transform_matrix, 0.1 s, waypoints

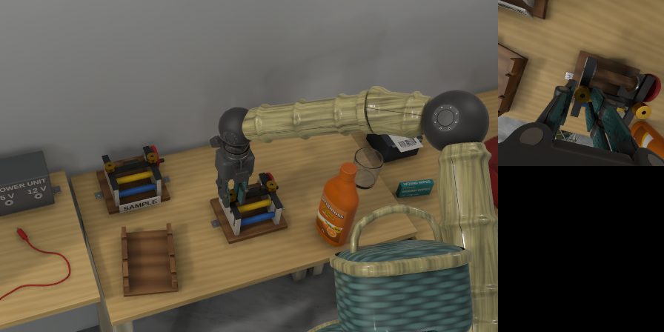R 676 226 114, 0 0 -100, 40 -92 0, 28. Camera -386 256 1356, 68 -4 -73, 3 -100 8
matrix: 0.918 0.397 0.001 0.676 0.397 -0.918 -0.003 0.226 0.000 0.003 -1.000 0.114; gripper: 0.028

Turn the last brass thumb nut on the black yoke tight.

matrix: 0.918 0.396 0.006 0.671 0.396 -0.918 0.006 0.224 0.008 -0.003 -1.000 0.114
